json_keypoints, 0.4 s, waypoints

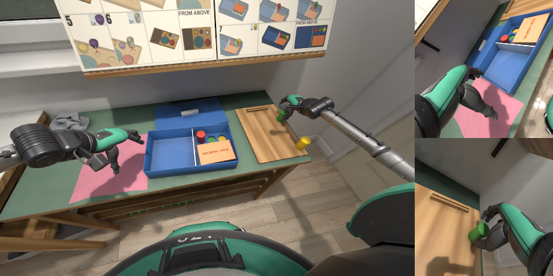R 581 -454 65, 25 -5 -97, 95 -21 25, 52, tips 15 13 124, 24 80 125, 6 80 125, -10 41 66, -21 39 60. L 384 202 143, 0 0 -100, -87 50 0, 96, tips 15 12 123, 21 -106 124, 4 -106 125, -13 -107 122, -28 -104 102. Base. Head -8 49. Camera 113 -11 567, 58 -9 -81, -14 -99 1
{"right": {"points": [551.0, -447.9, 181.3, 546.6, -446.9, 56.1, 614.6, -461.8, 74.3], "thumb": [15.1, 13.4, 124.1], "index": [23.5, 80.3, 125.3], "middle": [6.1, 80.3, 125.0], "ring": [-9.6, 40.6, 65.6], "little": [-21.5, 39.2, 59.9]}, "left": {"points": [383.6, 201.6, 263.5, 333.3, 230.8, 143.6, 433.8, 173.0, 143.4], "thumb": [15.1, 12.0, 123.1], "index": [21.1, -105.7, 124.2], "middle": [4.0, -106.2, 125.3], "ring": [-12.5, -106.9, 121.6], "little": [-28.1, -104.4, 102.2]}, "base": [0.0, 0.0, 0.000], "head": [-0.140, 0.856]}

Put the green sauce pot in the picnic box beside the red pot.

{"right": {"points": [550.9, -447.8, 181.6, 559.9, -449.7, 60.0, 601.2, -458.7, 71.0], "thumb": [15.1, 28.2, 124.1], "index": [23.5, 66.4, 125.3], "middle": [6.1, 66.8, 125.1], "ring": [-9.7, 40.8, 65.0], "little": [-21.3, 39.3, 60.0]}, "left": {"points": [383.4, 201.6, 263.5, 333.1, 230.8, 143.6, 433.7, 173.0, 143.4]}, "base": [-0.1, -0.1, 0.000], "head": [-0.142, 0.853]}
